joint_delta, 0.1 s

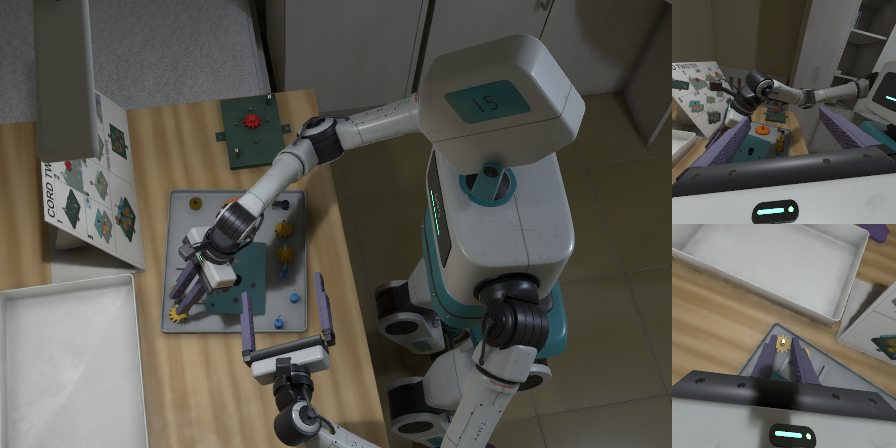R joints 64 5 -57 73 -142 81 32, 638 23 62, 48 19 -86, 36 -93 0, 26. L joints 30 45 -14 105 -53 72 -37, 438 108 259, 2 -99 -10, -94 -6 33, 128. Torso joints 309. Base. Camera 491 847 1814, -9 -49 -87, -99 10 5

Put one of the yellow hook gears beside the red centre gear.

R490492492472492470494500 B500500500
